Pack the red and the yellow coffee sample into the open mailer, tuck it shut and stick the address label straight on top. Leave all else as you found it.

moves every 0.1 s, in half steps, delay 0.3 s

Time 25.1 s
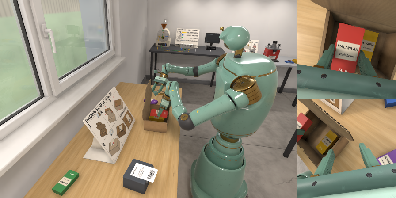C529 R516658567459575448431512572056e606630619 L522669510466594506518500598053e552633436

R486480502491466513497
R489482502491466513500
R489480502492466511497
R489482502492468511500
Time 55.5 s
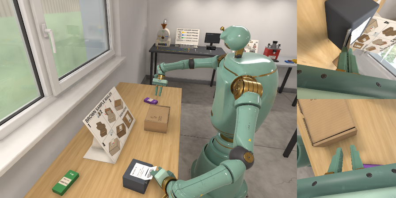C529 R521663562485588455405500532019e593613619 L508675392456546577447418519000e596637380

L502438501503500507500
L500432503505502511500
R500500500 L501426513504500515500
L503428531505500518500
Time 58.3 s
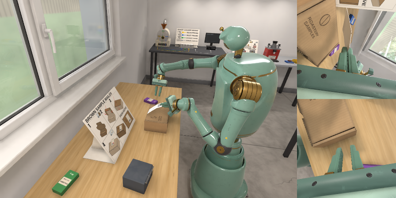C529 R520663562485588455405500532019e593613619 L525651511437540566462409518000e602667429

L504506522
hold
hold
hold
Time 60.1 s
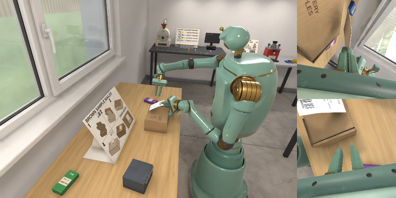C529 R520663561485588455405500532019e593613619 L528658525436531570463407507000e611669440

R485514406 L514532498
R485514402 L511534498
R485516402 L507534497
R487522413 L504528498
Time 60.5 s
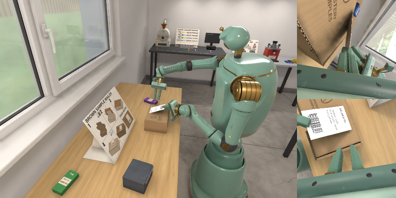C529 R518665547486588455405501532019e587615614 L530665525436531570463407507000e614669437

R493534444 L504518498
R497544476
R501538496
R501526498
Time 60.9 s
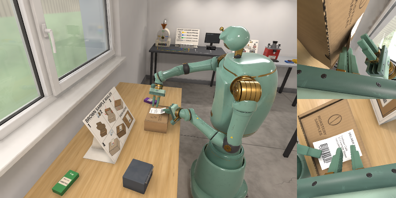C529 R515670528486588455405501532019e578619602 L532672525436531570463407507000e617669435

hold
hold
L500494500500500500513
L503492500
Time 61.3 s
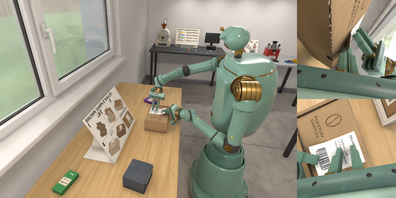C529 R515675527485588455405500532019e578622598 L532672525436531570463407507000e617669435

L514490498
L531494495
R502516501 L543492491
R502514501 L541490483500500497503
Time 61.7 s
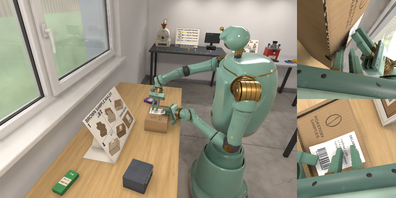C529 R515675527485588455405500532019e578622598 L531672525436531570463407507013e617669435

R502502501 L518488454499500494500e510494454
R507488500 L488486423500500490503
R528478495 L469486408499500487500
R550476491 L466486406498500486504
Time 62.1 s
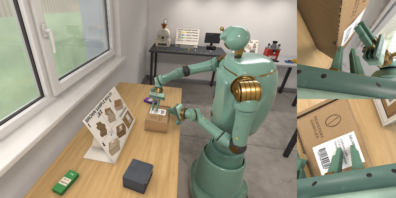C529 R515675526485588455405500532019e578622598 L540670521436532570462408507016e624669433

R563484490 L466486406496500488500
R561494489 L464488404496500488503e453460404
R539514493 L463488406498500486500e455450403
R517530497 L465488407498500486503e460442407
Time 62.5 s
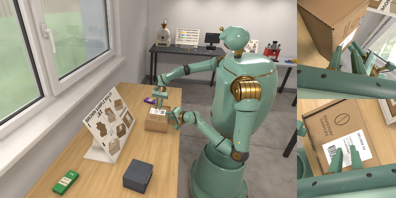C529 R522671525485588456405500532019e579621602 L534667502439538570454412508023e619666417

R506530499 L467488411498500489500
R501520498 L471490419498500489500
R500510500 L477490438499500492500
L484494460499500494500
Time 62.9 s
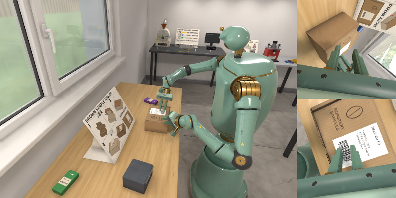C529 R529675524485588456405500532019e583623605 L527665482444545569446417510029e609656397

L492498480
hold
L500500500
hold
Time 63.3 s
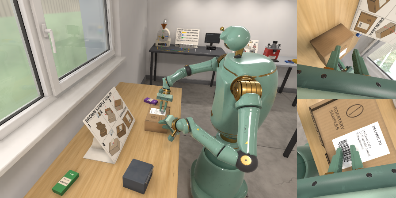C529 R529675524485588455405500532019e583624605 L523664471446549569441420511029e605645384

hold
hold
L499500502
hold
L499500502
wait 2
R500494500
R503478502
R509454516
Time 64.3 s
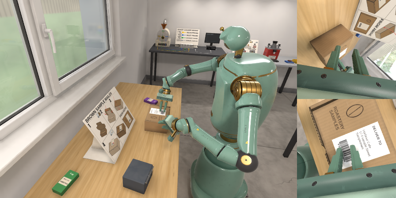C529 R529675524485588455405500532019e583624605 L523664471446549569441420511029e605644384

R518440534500500500504
R528448558
R538462575500498500503
R542470583
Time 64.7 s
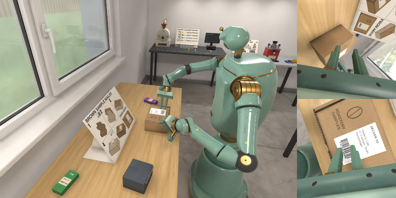C529 R530669526485588456405500532019e583621606 L522664471446549569441420511029e605644384

R544474584500500500503
R542476580 L500500500
R537478572
R528484554
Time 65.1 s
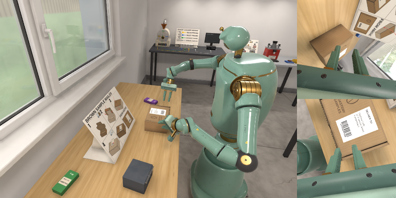C529 R537661542485588455405500532029e593615618 L522664471446549569441420511029e605644384

R518488537
R509494518
hold
hold
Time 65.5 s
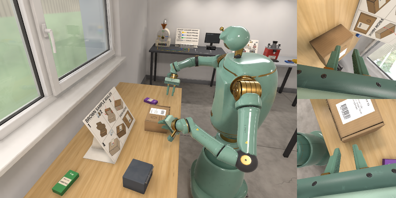C529 R544657555484588455405500532029e606610628 L522664471446549569441420511029e605644384

hold
hold
hold
hold
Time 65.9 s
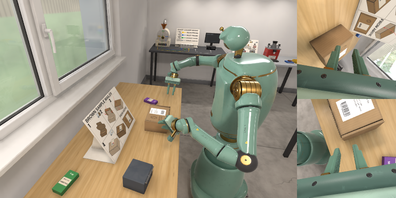C529 R545657556485588455405500532029e608609629 L522664471446549569441420511029e605644384

hold
hold
hold
hold
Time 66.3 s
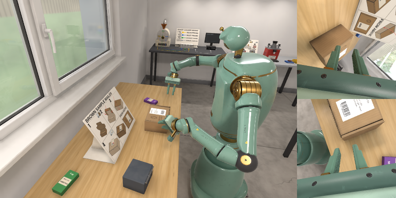C529 R545657556485588455405500532029e608609629 L522664471446549569441420511029e605644384

done
